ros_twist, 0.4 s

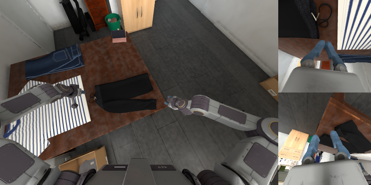R 393 -198 720, 44 18 -88, -81 50 -30, 30. L 447 387 735, 34 -2 -94, 7 100 0, 0. Base. Head 0 69. Camera 216 0 1326, 36 0 -93, 0 -100 0

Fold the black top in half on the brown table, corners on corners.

right_twist: {linear: {x: -0.031, y: 0.069, z: -0.036}, angular: {x: -0.36, y: -0.50, z: 0.24}}
right_gripper: {position: 0.027}
left_twist: {linear: {x: 0.000, y: 0.000, z: 0.000}, angular: {x: 0.00, y: 0.00, z: 0.00}}
left_gripper: {position: 0.000}
cmd_vel: {linear: {x: 0.000, y: 0.000}, angular: {z: 0.000}}
head: {pan: 0.00, tilt: 0.00}
